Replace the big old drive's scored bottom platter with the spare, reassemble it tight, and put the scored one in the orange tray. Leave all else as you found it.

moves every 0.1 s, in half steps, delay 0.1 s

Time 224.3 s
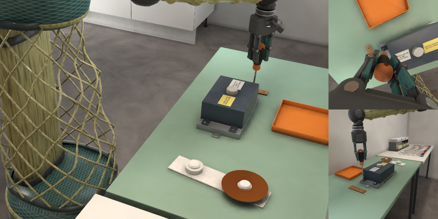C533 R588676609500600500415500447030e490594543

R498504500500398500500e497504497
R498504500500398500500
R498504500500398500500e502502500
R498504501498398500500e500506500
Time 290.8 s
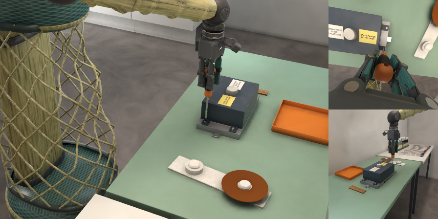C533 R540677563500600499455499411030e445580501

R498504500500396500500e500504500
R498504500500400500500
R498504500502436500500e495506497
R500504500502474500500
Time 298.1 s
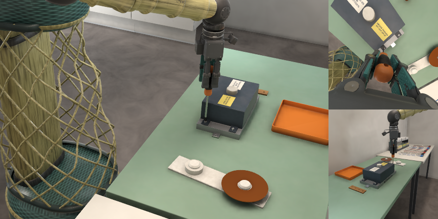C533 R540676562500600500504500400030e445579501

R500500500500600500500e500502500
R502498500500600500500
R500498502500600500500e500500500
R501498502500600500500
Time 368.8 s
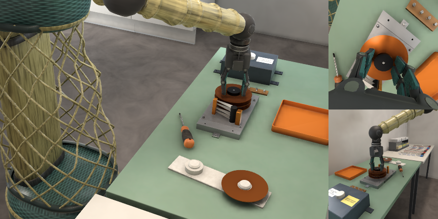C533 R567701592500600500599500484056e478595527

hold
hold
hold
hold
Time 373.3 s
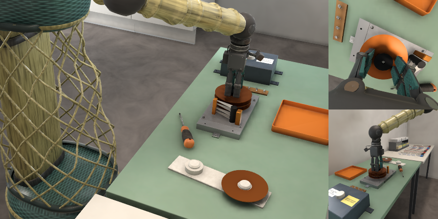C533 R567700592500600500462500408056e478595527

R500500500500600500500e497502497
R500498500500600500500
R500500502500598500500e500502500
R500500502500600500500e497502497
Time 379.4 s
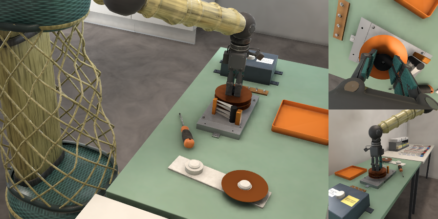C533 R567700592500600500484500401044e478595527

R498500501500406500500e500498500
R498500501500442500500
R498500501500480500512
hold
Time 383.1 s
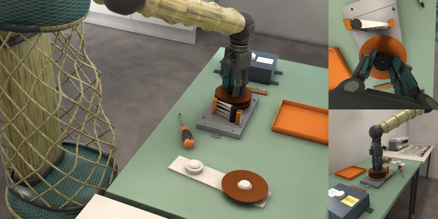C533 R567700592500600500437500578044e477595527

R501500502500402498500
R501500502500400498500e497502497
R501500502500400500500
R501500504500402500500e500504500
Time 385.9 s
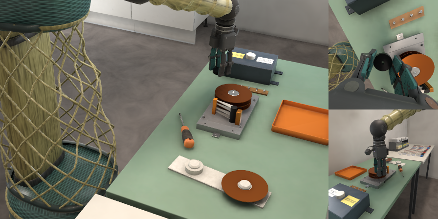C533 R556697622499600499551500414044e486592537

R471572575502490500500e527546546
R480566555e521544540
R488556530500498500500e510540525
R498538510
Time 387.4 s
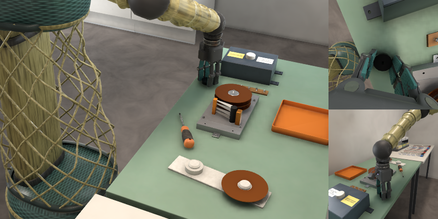C533 R550718640500600500557500418044e493606549

R500506500
R500508500
R500508500
R500506500
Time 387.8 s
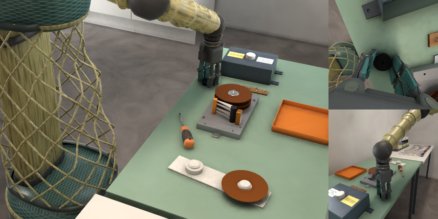C533 R550719640499600500557500418044e493607549

R500500500
hold
hold
R500500500500500500490
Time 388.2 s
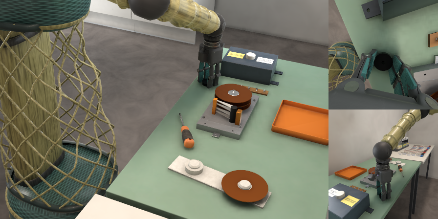C533 R550719640500600500557500418043e493607549

hold
hold
R500500500500500500521
hold
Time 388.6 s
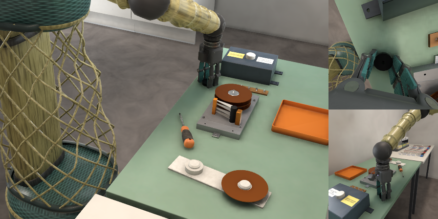C533 R550719640500600500557500418043e493607549

hold
hold
R500494500502502500497
R500476500504506499500
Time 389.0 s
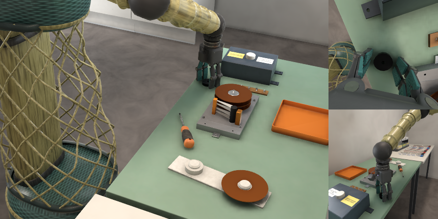C533 R550719640500600500557500418064e493607549

R501464496512518501493
R501466488530546505500e455518435
R502476478545572509495e427548407
R502482469552588515500e415558404
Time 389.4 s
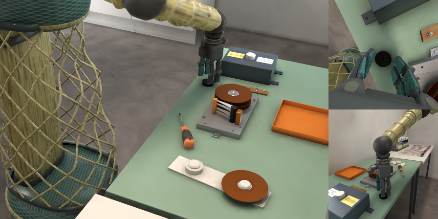C533 R550713639499599511542510410054e488606542

R501482471552594523496e413560414
R501482473550594531500e413558426
R499484473550594538495e415554435
R497486470548594545500e416548441
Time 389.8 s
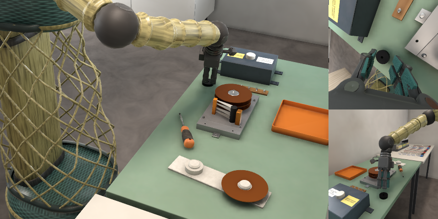C533 R551709633504589546474545415045e470618524

R493486469547592551496e422544451
R493484471546590555500e426534457
R493486471547588557496
R491486471547586559500
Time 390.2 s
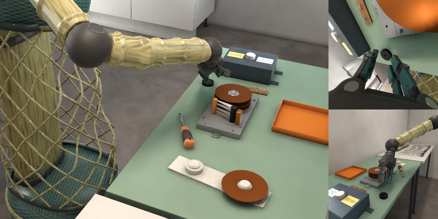C533 R550706626515572568414544473036e454626513

R489486470546584561495
R488488472546582561500e451488467
R488488472545580559496e460474469
R487490476541572552500
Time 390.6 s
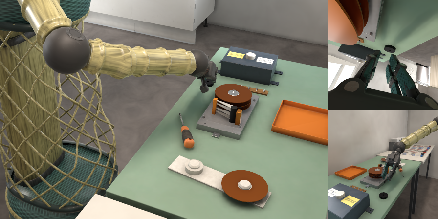C533 R548703619533557575409498542027e442626505

R490490481537564542495
R490494483538564538500
R490494481539566535495
R491494477542572531500
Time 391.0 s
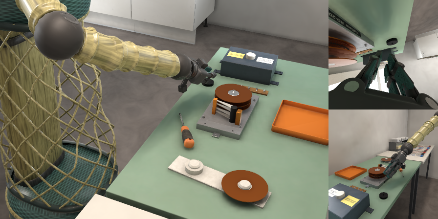C533 R545701614553550568449454573017e441611501

R490496473545580528500e516466504
R492500475545580520500e490526498
R494502476545580509500e480568499
R495504478544576499500e476598506
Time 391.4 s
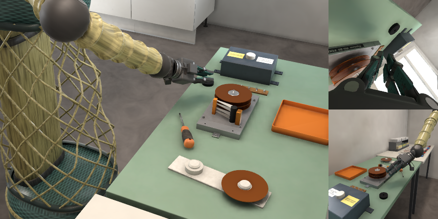C533 R543700609578543545503425566012e444604501

R499504481539572491500e478614515
R502506482537570483500e483626527
R504508483535566476500e490630541
R506510483532560471500e495626552
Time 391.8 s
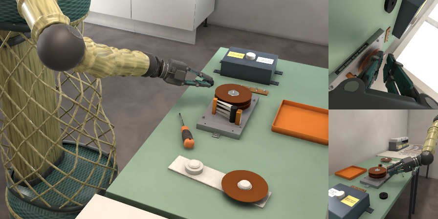C533 R543701604595531509527408530012e440626504

R508510485527554466500e502616558
R507508489520542468500e505594555
R506506493513528474500e502568542
R505504495506516485500
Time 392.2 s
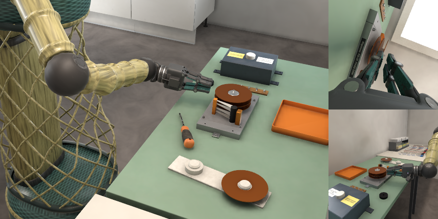C533 R544703600596511475512401502012e440649515

hold
hold
hold
hold
hold
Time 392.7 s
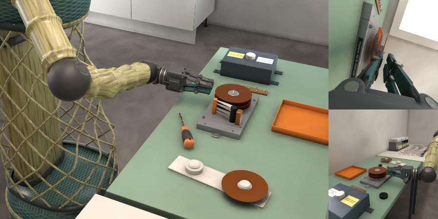C533 R544704600595506469506400499012e440654518

hold
R501500502
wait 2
R504504499
R509508496500500498500
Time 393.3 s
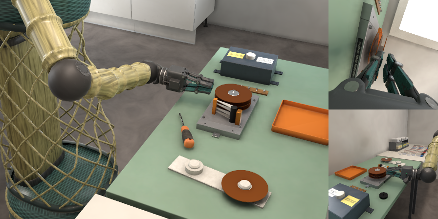C533 R545704600595506469506400499012e440654518

R512506495
R514502495
R518500494
R520500495
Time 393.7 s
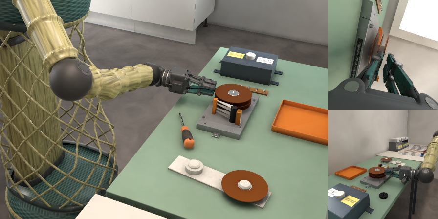C533 R547705599595505469505400498012e441654519

R520498495
R517496496
R511496499
hold
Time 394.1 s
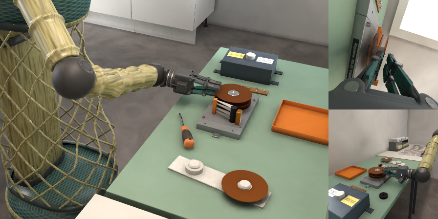C533 R551704597595505469505400498012e443653519

R500500500
R500500500500500500487
hold
hold
hold
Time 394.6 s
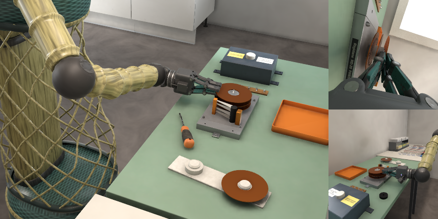C533 R552704597595505469505400498001e443653519

hold
hold
R500482500
R499464498500502500500
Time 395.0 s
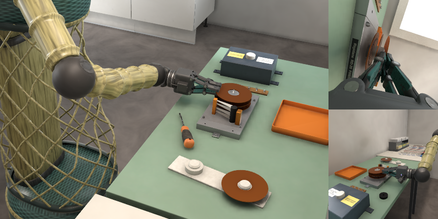C533 R551704597595505469505400498001e443653519

R489454479501506502500
R479452453500512500500e472480470
R468462422500518500500e454482462
R457478400501522502500e442482459
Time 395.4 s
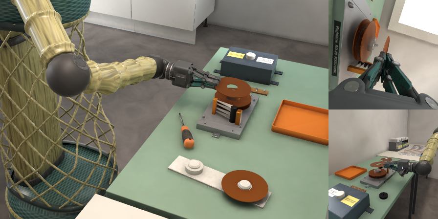C533 R548694590593506463506400497001e440648515

R451492391501524502500e437480457
R451504391501522502500e436482461
R451514393501520502500e435484465
R453520393501520502500e434484467
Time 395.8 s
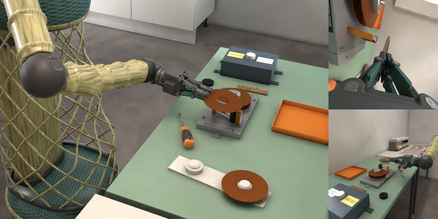C533 R538694567585509449508400495001e427644506

R453526393501518502500e435484471
R452530395501518502500e438484474
R454536396501516502500e442484477
R456540398501516502500e447488482
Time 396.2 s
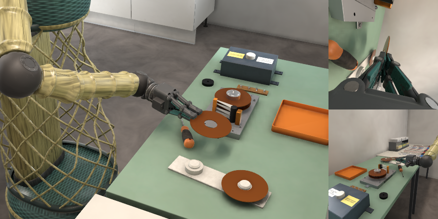C533 R527700543578512438509401492001e412640499

R459540403501516502500e454492486
R464538413501516502500e463494491
R473528435501512502500e474498496
R484518459500508500500
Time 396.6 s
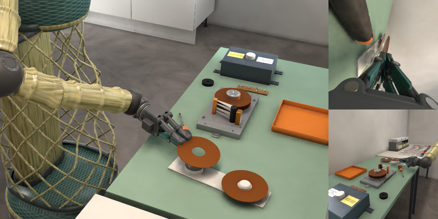C533 R519708523570513430509401490001e402638496

R490508481500506500500
R497502495
hold
hold
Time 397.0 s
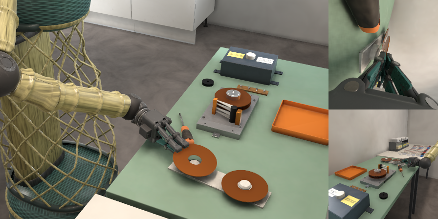C533 R517710519567514427509401490001e400638495

R500508502
R499518504498498501500
R501520504
R501516502500500500500
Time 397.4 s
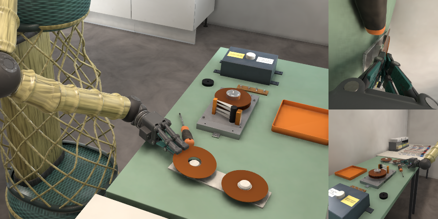C533 R517713519568514428510401491001e400639496

R500510500
R500502500500500500510
R500498502500500500506
hold
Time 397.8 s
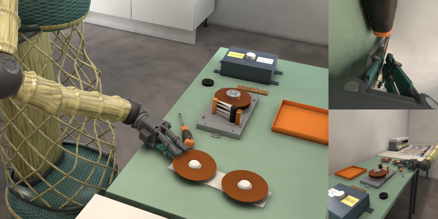C533 R517715519568514428510401490015e401640496

hold
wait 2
R497506505
R491512510
R485508517
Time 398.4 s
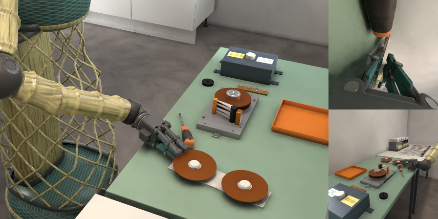C533 R516715519568514428510401490012e401640497

R482498522502498500506
R477486527509492498500
R476478529516484496508
R485472525526470494500
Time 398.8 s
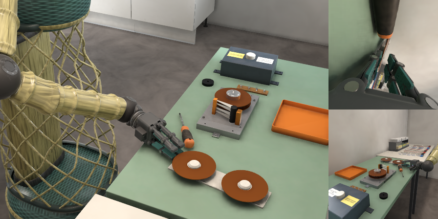C533 R513715524570516430509401487018e399640496

R497470520536460495504e419438469
R506468516538454495500
R510468517538452497505
R515466520535450501500
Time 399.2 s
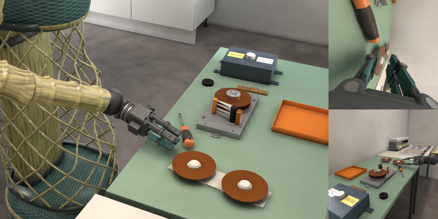C533 R511709529586526456511406467028e384628490

R521466524532450502504
R527464525530450504500
R530464528527450507505
R533466531520452509500
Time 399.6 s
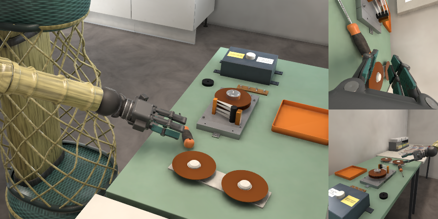C533 R516701534594533496527417452037e374616488

R535468534516456510505e493510502
R538470537514460512500
R544470540511462515507
R547470543506468518500e540524504
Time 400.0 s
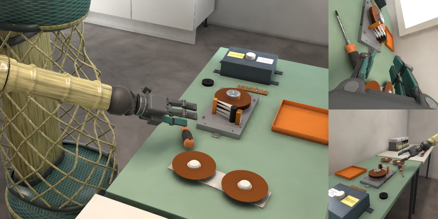C533 R524695541587538531549426453048e372618488

R548474545501474519500e562502499
R548478545497478520500e568496499
R549482552494482523507e578498501
R556482557491486527500e598488504
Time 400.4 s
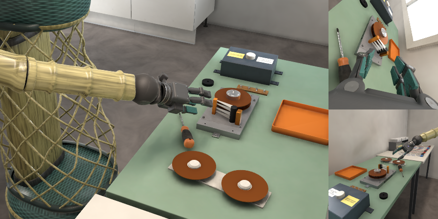C533 R534689551573549549567435464055e384621488

R561486567485490533506e620474508
R566492573479496540500e642464518
R567500577474500545500e658462530
R563508576472506546500e662462543
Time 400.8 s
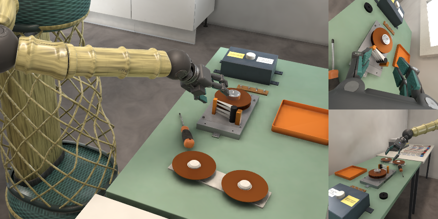C533 R547687564554569548584451475068e409617490

R556516572467510547500e665462558
R549522568465514547500e661464572
R543528567464514544500e653486586
R538536563465514541500e643496596
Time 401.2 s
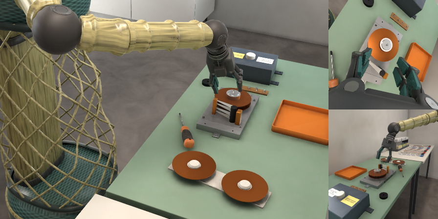C533 R559690579528592527595478477068e444609502

R529536555468514535500e621492593
R519526540477512527500e590494577
R510518527485508517500e553502551
R503510513494504507500e525502525
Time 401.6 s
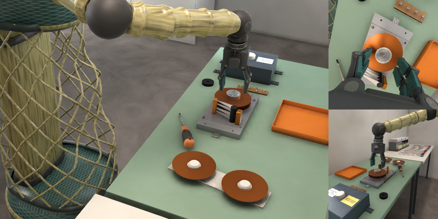C533 R566697591504600503596497471068e470608521

hold
R498500500500500500500
hold
R500504502500500500496
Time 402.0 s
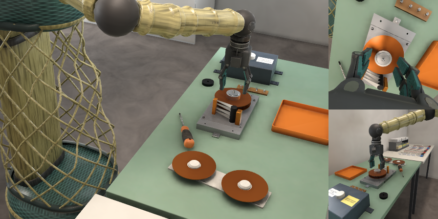C533 R567698592500600500595500469068e473608524

R500520500
R500532500500500502500
R500532500e502520507
R500526502
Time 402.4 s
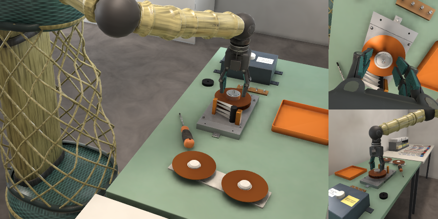C533 R567702592500600500595500469064e474609525

hold
hold
R502498500500500500474
hold
